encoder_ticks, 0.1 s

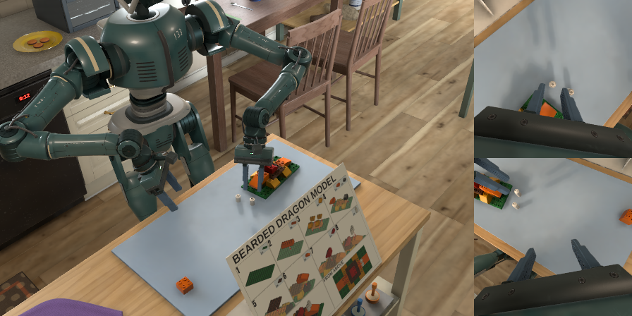R joints 71 62 -80 119 -104 61 6, 443 -182 122, 28 35 -89, 78 -63 0, 71. L joints 71 34 -88 101 -117 62 24, 494 50 66, 29 -31 -91, -73 -68 0, 31. Torso joints 439. Base. Camera 1428 -639 1088, -65 44 -62, 59 81 -4
2850,2758,1133,3407,862,2741,2121,71,2853,2432,1051,3200,714,2749,2322,31,439,0,0,2048

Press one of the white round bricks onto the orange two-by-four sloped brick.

2850,2758,1133,3407,862,2741,2120,71,2832,2412,1045,3164,695,2725,2320,31,439,0,0,2048
